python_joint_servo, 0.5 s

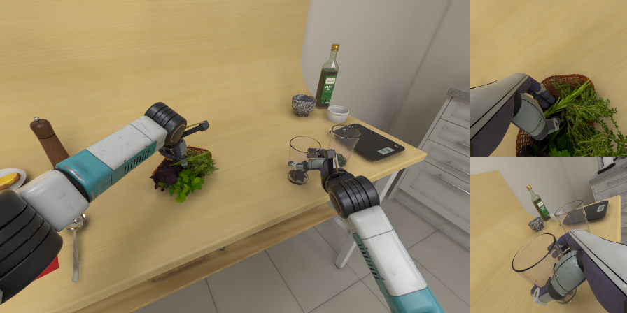R joints -7 22 22 120 4 -46 98, 507 -439 81, 90 24 -37, 26 -97 0, 73, tips 15 4 122, 21 95 121, 4 90 123, -13 89 119, -28 89 104. L joints 75 -4 -74 51 38 -64 61, 688 -127 50, 0 -14 -99, -100 -1 0, 27, tips 15 -27 122, 24 -68 123, 6 -69 123, -9 -32 79, -18 -32 70. Torso joints 406. Camera 126 -38 469, 72 -35 -59, -43 -90 0
right.servo_j([-0.125, 0.377, 0.381, 2.097, 0.066, -0.802, 1.708])
right.gripper.move(0.073)
right.move_thumb(0.015, 0.004, 0.122)
right.move_index(0.021, 0.095, 0.121)
right.move_middle(0.004, 0.090, 0.123)
right.move_ring(-0.013, 0.089, 0.119)
right.move_little(-0.028, 0.089, 0.104)
left.servo_j([1.312, -0.064, -1.292, 0.888, 0.664, -1.120, 1.070])
left.gripper.move(0.027)
left.move_thumb(0.015, -0.027, 0.122)
left.move_index(0.024, -0.068, 0.123)
left.move_middle(0.006, -0.069, 0.123)
left.move_ring(-0.009, -0.032, 0.079)
left.move_little(-0.018, -0.032, 0.070)
torso.move(0.406)

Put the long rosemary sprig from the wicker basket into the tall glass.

right.servo_j([-0.125, 0.378, 0.381, 2.098, 0.066, -0.803, 1.708])
right.gripper.move(0.058)
right.move_thumb(0.017, 0.023, 0.121)
right.move_index(0.021, 0.088, 0.123)
right.move_middle(0.004, 0.084, 0.123)
right.move_ring(-0.012, 0.087, 0.120)
right.move_little(-0.028, 0.089, 0.105)
left.servo_j([1.327, -0.058, -1.326, 0.889, 0.693, -1.108, 1.083])
left.gripper.move(0.015)
left.move_thumb(0.015, -0.033, 0.122)
left.move_index(0.024, -0.064, 0.123)
left.move_middle(0.006, -0.062, 0.123)
left.move_ring(-0.009, -0.031, 0.078)
left.move_little(-0.018, -0.032, 0.071)
